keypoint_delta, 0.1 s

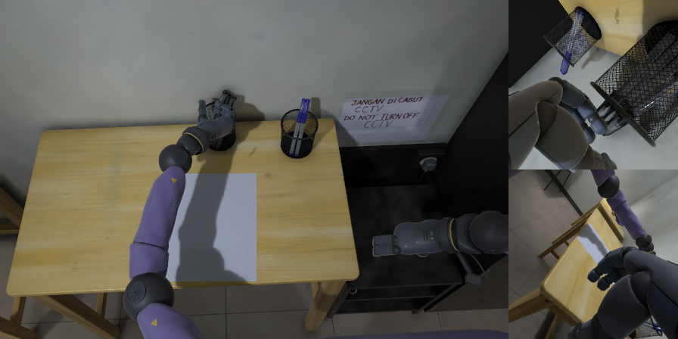R 284 896 321, -14 96 23, -99 -15 2, 60, tips 17 2 105, 26 78 107, 7 78 107. L -93 877 677, -7 7 100, -99 -16 -6, 22, tips 13 -1 106, 26 -38 99, 7 -38 99. Camera 1012, -1 87 50, 100 1 0

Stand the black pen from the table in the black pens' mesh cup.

R500500500t500501500i500500500m500500500 L496489481463494497538506502t503499500i500460507m500460507
